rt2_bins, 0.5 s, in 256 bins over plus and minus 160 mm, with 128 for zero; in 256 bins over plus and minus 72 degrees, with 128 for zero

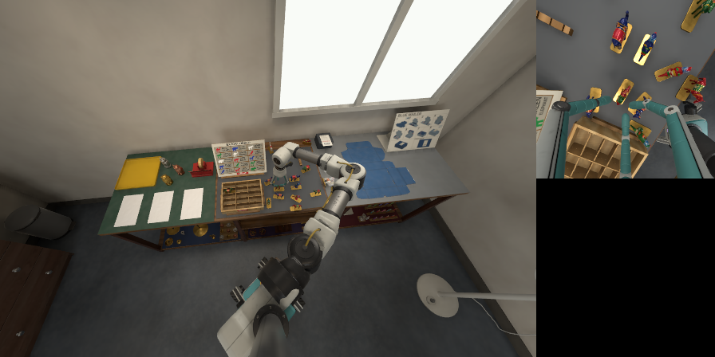R 421 -517 109, 0 0 -100, -76 65 0, 32, tips 0 -37 200, 12 7 200, -13 7 199. Base. Head -44 58. Camera 40 -60 1143, 38 -36 -85, -69 -72 0

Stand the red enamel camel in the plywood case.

0 127 129 105 128 128 129 211 128 128 128 128 128 128 128 128 128 128 128 128 128 128
